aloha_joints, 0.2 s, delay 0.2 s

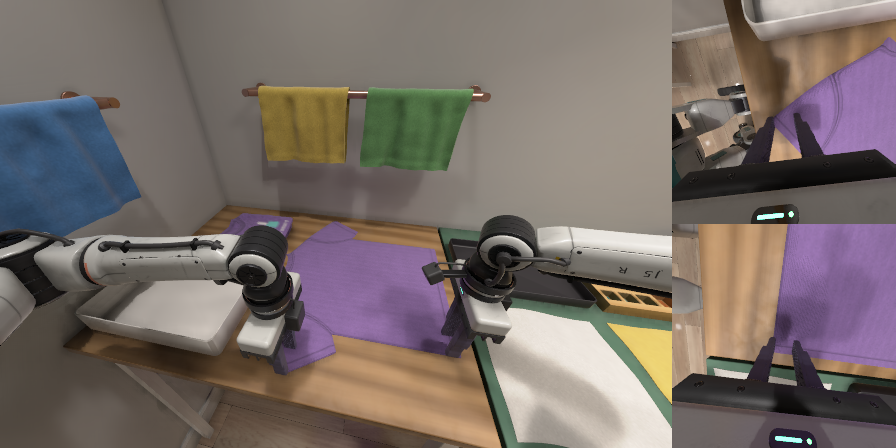R joints 100 41 -109 108 -87 76 -24, 434 -172 801, 0 0 -100, 100 -1 0, 32. L joints 77 44 -84 125 81 -93 -10, 348 148 802, 0 0 -100, 100 -1 0, 36. Torso joints 272. Base. Head 10 35. Camera 157 16 1259, 81 14 -57, 18 -98 0
[1.348, 0.761, -1.458, 2.190, 1.418, -1.631, -0.167, 0.28, 1.745, 0.708, -1.906, 1.883, -1.513, 1.320, -0.415, 0.25, 0.272, 0.000, 0.000, 0.000, 0.177, 0.611]

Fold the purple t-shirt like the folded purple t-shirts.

[1.345, 0.762, -1.461, 2.189, 1.414, -1.629, -0.168, 0.28, 1.739, 0.706, -1.909, 1.882, -1.519, 1.315, -0.413, 0.25, 0.272, 0.000, 0.000, 0.000, 0.179, 0.610]
